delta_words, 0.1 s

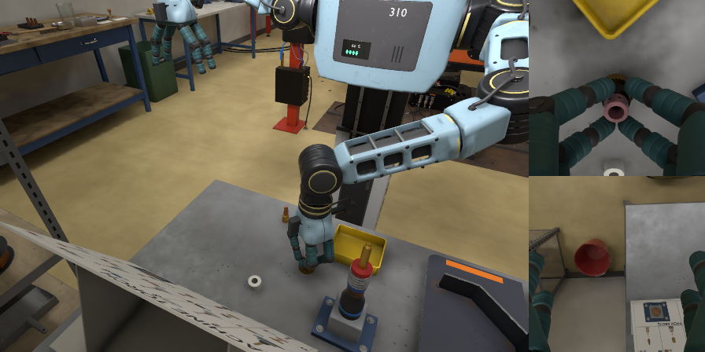R -185 207 724, 0 100 0, 88 0 -48, 112, tips 19 -66 131, 19 66 131, -19 66 131, -19 -66 131. L 90 517 420, 0 100 0, 38 0 -92, 7, tips 19 14 129, 19 -9 127, -19 -9 127, -19 9 128. Base. Camera 554, 0 59 81, 100 0 0

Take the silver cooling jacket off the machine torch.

R right 0 tipaway 0t500500500i500500500m500500500r500500500 L right 1 up 56 near 2 cw 4 open 18t500507502i500488503m500488503r500511503 B500500500
